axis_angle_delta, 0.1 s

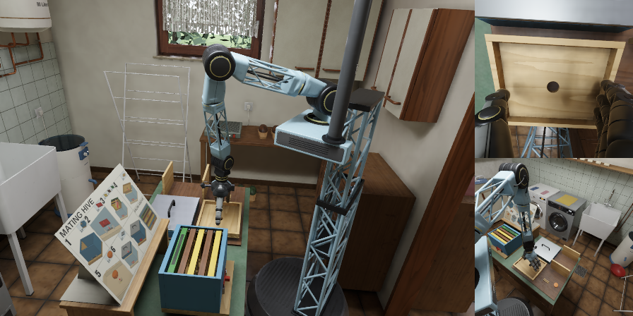R 402 284 95, 0 1 -100, 50 -86 -1, 152, tips 0 -96 174, 30 94 176, 0 94 176, -30 94 176. Camera -323 1296 1012, 48 -76 -45, -83 -56 6

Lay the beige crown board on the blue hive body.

position: -0.1 0.1 -0.3; thumb: 0.0 0.0 0.0; index: 0.0 0.0 0.0; middle: 0.0 -0.1 0.0; ring: 0.0 0.0 0.0
